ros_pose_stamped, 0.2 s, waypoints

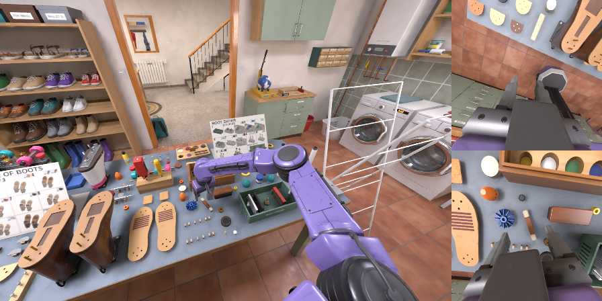R 615 -203 102, 19 1 -98, 4 -100 0, 76. L 514 530 369, 0 0 -100, 0 -100 0, 38. Base. Camera 125 -44 745, 69 -41 -59, -50 -86 0
right_pose: {position: {x: 0.6145, y: -0.2033, z: 0.1015}, orientation: {x: -0.995, y: -0.021, z: -0.096, w: 0.001}}
right_gripper: {position: 0.0756}
left_pose: {position: {x: 0.5140, y: 0.5297, z: 0.3686}, orientation: {x: 1.000, y: 0.000, z: 0.000, w: 0.001}}
left_gripper: {position: 0.0377}
base: {forward: 0.0000, left: 0.0000, turn_left: 0.000}

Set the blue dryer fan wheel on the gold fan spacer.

right_pose: {position: {x: 0.6428, y: -0.1500, z: 0.0754}, orientation: {x: -0.995, y: -0.022, z: -0.101, w: 0.002}}
left_pose: {position: {x: 0.5143, y: 0.5296, z: 0.3683}, orientation: {x: 1.000, y: -0.001, z: -0.001, w: 0.002}}
